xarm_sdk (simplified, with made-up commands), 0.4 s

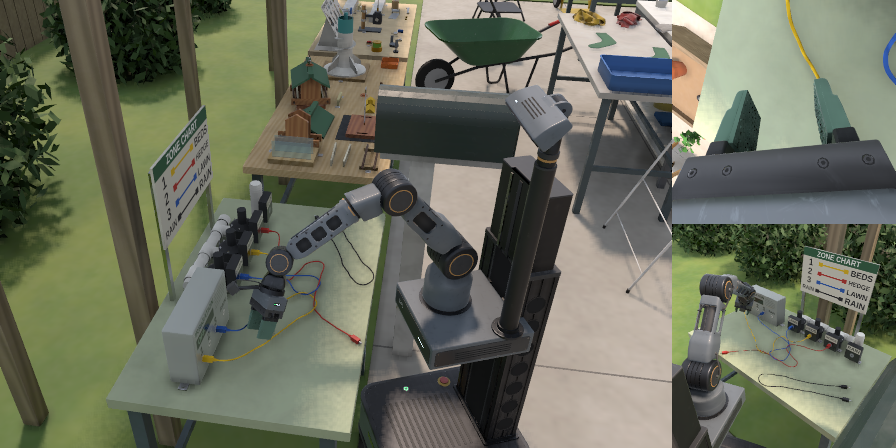R 634 112 938, 38 36 -85, 28 -92 -27, 54. Base. Camera 752 1290 2061, -21 -80 -56, -97 25 2
arm.set_servo_cartesian([634.2, 111.7, 937.9, -162.7, -26.5, 9.0])
arm.set_gripper_position(485)
base.move(0.0, 0.0, 0.0)

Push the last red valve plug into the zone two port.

arm.set_servo_cartesian([598.0, 104.6, 936.4, -165.5, -26.8, 27.9])
